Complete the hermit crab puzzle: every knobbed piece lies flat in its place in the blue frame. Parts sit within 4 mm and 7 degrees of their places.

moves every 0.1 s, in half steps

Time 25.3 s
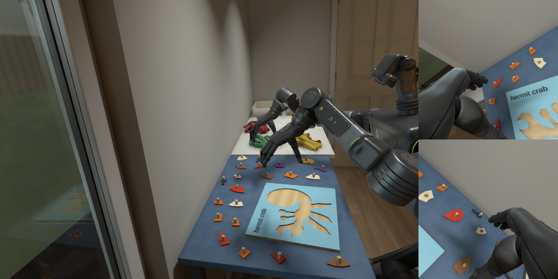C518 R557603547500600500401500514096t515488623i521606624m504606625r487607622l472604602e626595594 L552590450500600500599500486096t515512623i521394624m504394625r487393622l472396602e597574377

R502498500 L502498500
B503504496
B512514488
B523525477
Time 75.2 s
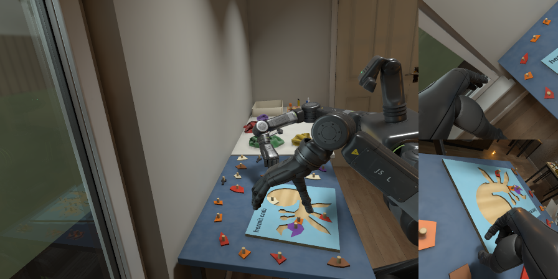C518 R564645549501600499517499401011t515528624i515566625m507543574r490540566l479539560e629587589 L535590385500600500589500455096t515512623i521394624m504394625r487393622l472396602e605586332

R472506585502524502500
R481506560502516502500e504498502
R489508536502510500500
R496512518
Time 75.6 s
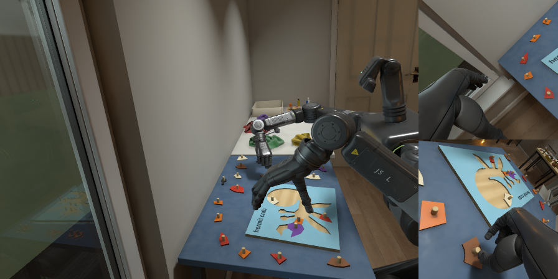C518 R560647558500600499508499400011t515528624i515566625m507543574r490540566l479539560e630587590 L535590385500600500589500455096t515512623i521394624m504394625r487393622l472396602e605586332

R498518508
R500512502
hold
hold
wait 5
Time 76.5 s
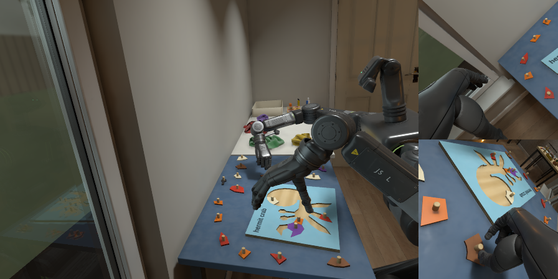C518 R560649559500600500508500400011t515528624i515566625m507543574r490540566l479539560e629588589 L535590385500600500589500455096t515512623i521394624m504394625r487393622l472396602e605586332

R502508500
R502518500
R502524500
R502524500t501501500i500498500
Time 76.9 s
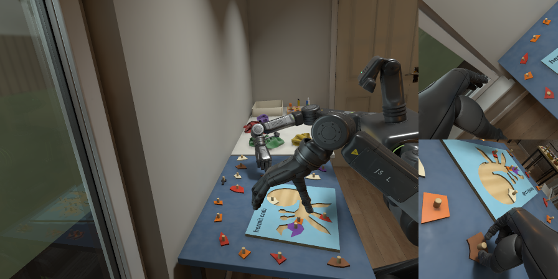C518 R560653559500600500508500400011t515528624i515566625m507543574r490540566l479539560e629590589 L535590385500600500589500455096t515512623i521394624m504394625r487393622l472396602e605586332

R502518500t500503500i500495500
R502508500
Rt500503500i500495500
Rt500503500i500495500
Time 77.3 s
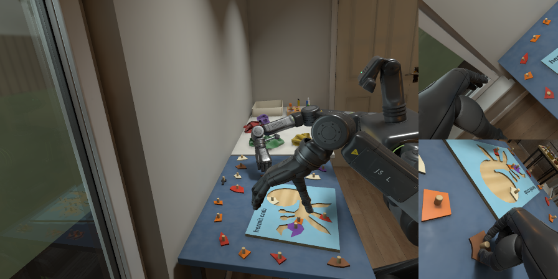C518 R560655559500600500508500400005t515532624i515560626m507543574r490540566l479539560e629591589 L535590385500600500589500455096t515512623i521394624m504394625r487393622l472396602e605586332

Ri500495500
Rt500503501i501495500
R502496502t500499500i500498499
R502486502t501505499i501494498m500500499r500500499l500500499
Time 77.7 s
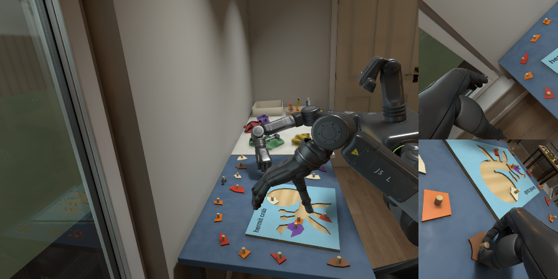C518 R560655559500600500508500400003t515532625i516557625m507544574r490540566l479539560e629591589 L535590385500600500589500455096t515512623i521394624m504394625r487393622l472396602e605586332

R502472500500502500500t501511496i502490496m500500497r500500497l500500497
R500460492500508500500t501515495i502487495l501500497
R500454480502516498500t501513495m500500497r500500497e510474504
R499454460502534496500t501513496i502487495m500500497r500500497l501501497e514472506
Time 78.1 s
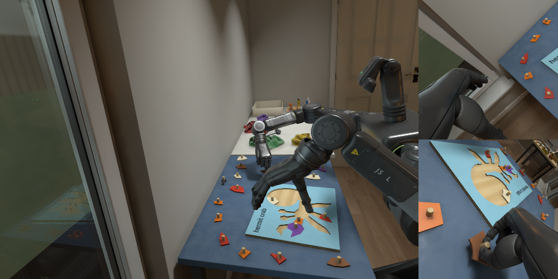C518 R560647556501600501499501400000t515534624i516556625m507544571r490540562l479539557e631588590 L535590385500600500589500455096t515512623i521394624m504394625r487393622l472396602e605586332

R495460440502550494500t502513496m500500497r500500497e522476508
R494474424502564494500m500500497r500500497l500500498e518476506
R492486414502572492500m500500497r500501497l500500498e510472502
R492492412500576492500e498470496
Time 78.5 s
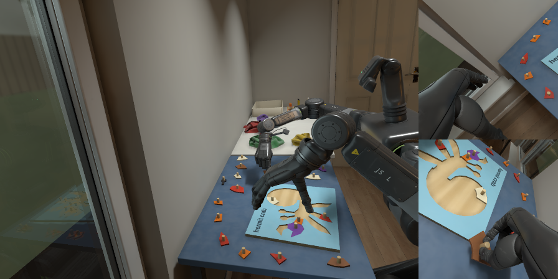C518 R558642539507600501453505412001t515534624i516556625m507544567r490540559l479540553e634582591 L535590385500600500589500455096t515512623i521394624m504394625r487393622l472396602e605586332

R492496414500576492500m500500497r500501498l500501498e486456488
R494498422498568492500e478448482
R495500430496562494500e471442473
R495504434496560494500m500501498r499501499l500501499e465446467
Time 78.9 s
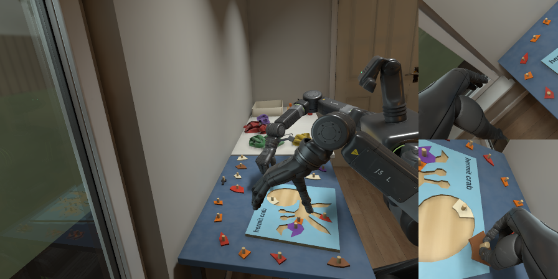C518 R556642523512599496417507445001t515534624i516556625m507544564r491541557l479540552e629571587 L535590385500600500589500455096t515512623i521394624m504394625r487393622l472396602e605586332

R495504438496556494500e457454461
R495506444496550494500e457464461
R497506458496540498500r500502499
R501512476498526500500
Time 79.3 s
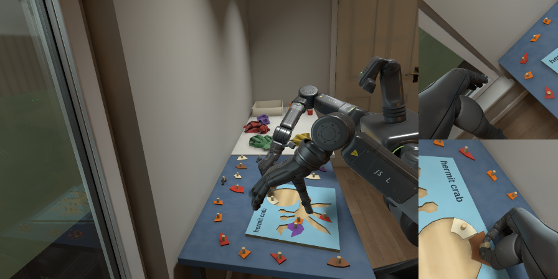C518 R555644512512599490404509474001t515534624i516556625m507545563r490543556l478541551e621564580 L535590385500600500589500455096t515512623i521394624m504394625r487393622l472396602e604587332

R502530490498514500500
R502538496
R500524498
hold
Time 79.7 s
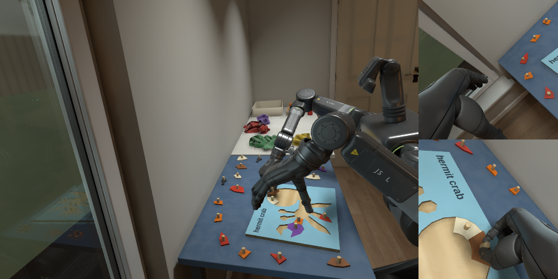C518 R555650510512599488403509477001t515534624i516556625m507545563r490543556l478541551e618567579 L535590385500600500589500455096t515512623i521394624m504394625r487393622l472396602e604587332

hold
R504498502
R502500502500502500500
R502504504500506500500
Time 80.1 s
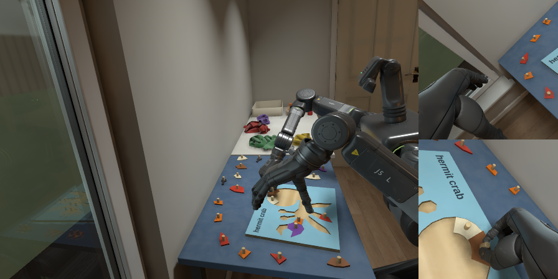C518 R555650511512599488403509478001t515534624i516556625m507545563r490543556l478541551e618567579 L535590385500600500589500455096t515512623i521394624m504394625r487393622l472396602e604587332

R502506502502506502500
R502506502
R502504502
R500504504
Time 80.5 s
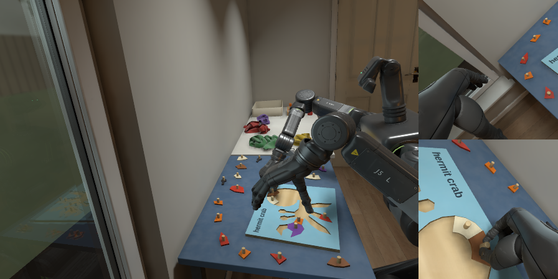C518 R555652511511599489402509480001t515534624i516556625m507545563r490543556l478541551e617568579 L535590385500600500589500455096t515512623i521394624m504394625r487393622l472396602e604587332

R500502504502500502500
R502502500508500508500
R506504496514500514500
R508504494516500518500
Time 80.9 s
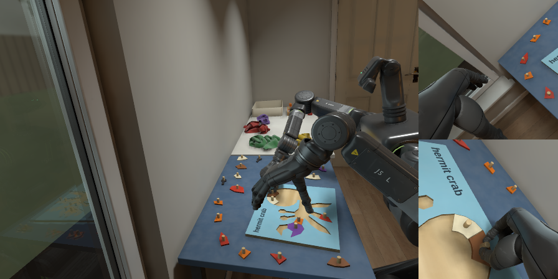C518 R555653511504600496402503481001t515534624i516556625m507545563r490543556l478541551e616569578 L535590385500600500589500455096t515512623i521394624m504394625r487393622l472396602e604587332

R508504496514500516500e490506494
hold
hold
hold
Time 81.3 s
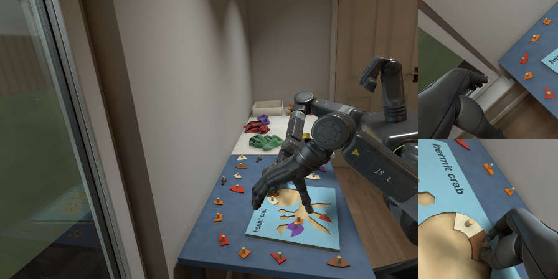C518 R556654510499600501402499481001t515534624i516556625m507545563r490543556l478541551e615570577 L535590385500600500589500455096t515512623i521394624m504394625r487393622l472396602e605586332

hold
Rt501509497i501492497
R502500500t500502499i500498499
Rt500499500i500501500
Rt500499500i500501500
R502496502t500498500i500502500
R502490502t500498500i499502500
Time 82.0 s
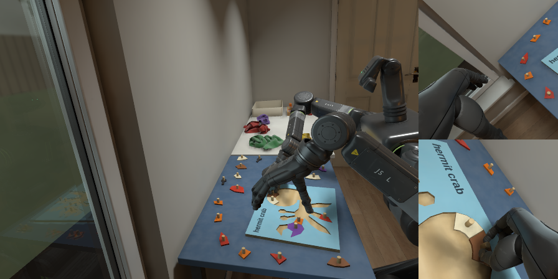C518 R555654511499600501402499481005t515532624i516558625m507545563r490543556l478541551e615570577 L535590385500600500589500455096t515512623i521394624m504394625r487393622l472396602e605586332

R502480502t500495500i499507500m500500502r500499502l500499502
R502474502t500496500m500500504r500496503l501497503
R494464508500502502500t500498500m500499507r500499505l500499505
R484458516500504502500i500502500m500499503r500499503l500499503
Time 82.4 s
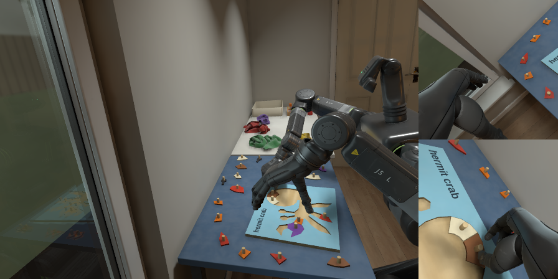C518 R554648512498600501402498482012t515528624i515565625m507544568r490541560l478539555e617567578 L535590385500600500589500455096t515512623i521394624m504394625r487393622l472396602e605586332

R465466535500510500500i500501500m499498504r500500502e510478498
R447480553500514498500m499500505r500501504l501500502e502484494
R431488567500518500500r500501504
R422488574500520500500m500500502e496522502
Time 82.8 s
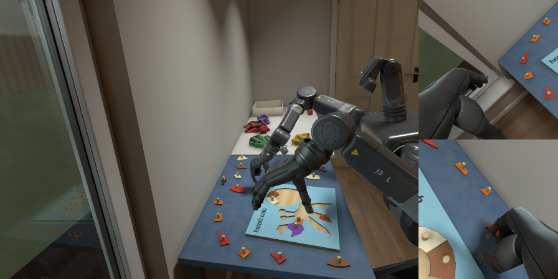C518 R542644523499600501400499493012t515528624i515566625m506544573r490541564l479539557e618564578 L535590385500600500589500455096t515512623i521394624m504394625r487393622l472396602e604586332

R420490578500520500500m500500501r500499501l500500502
R420494578500520500500m500500501r500499501
R418498578500522500500
R418502578500522500500e470516479
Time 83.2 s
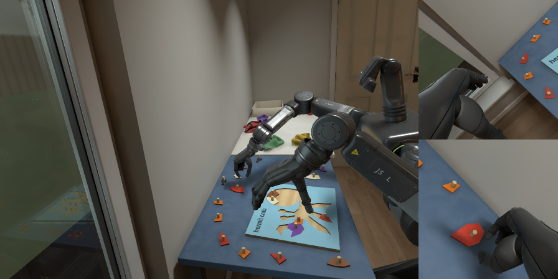C518 R524643540500600500400500509012t515528624i515566625m506543574r490541565l478539559e614569577 L535590385500600500589500455096t515512623i521394624m504394625r487393622l472396602e605586332

R418504578500520502500r500500501e465522475
R420506576500520502500e461528471
R429506569500518502500e461532469
R441506557500516502500e465530469
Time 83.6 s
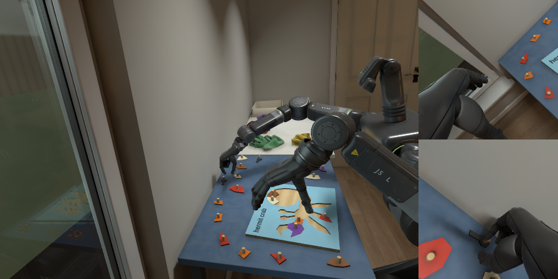C518 R508645555500600500402500522012t515528624i515566625m506543574r490541566l478539559e606575571 L535590385500600500589500455096t515512623i521394624m504394625r487393622l472396602e605586332

R459506541500512502500
R477510526500508500500
R490514514
R496516506
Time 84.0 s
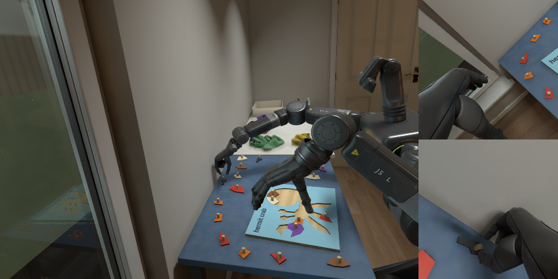C518 R503648560501600499404501527012t515528624i515566625m506543574r490541566l479539559e602579567 L535590385500600500589500455096t515512623i521394624m504394625r487393622l472396602e605586332

R500512504
hold
hold
hold
R502506502
